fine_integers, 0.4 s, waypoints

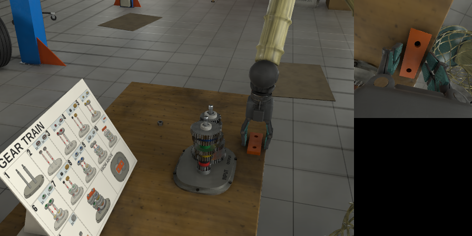R 508 -128 20, 0 1 -100, -99 16 0, 60. Base. Camera 655 968 688, 9 -87 -48, -99 -11 1
50803,-12805,1972,-20354,23837,95,6007,0,0,0

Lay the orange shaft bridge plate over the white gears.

50812,-12835,1970,-20355,23827,82,3136,14,0,3
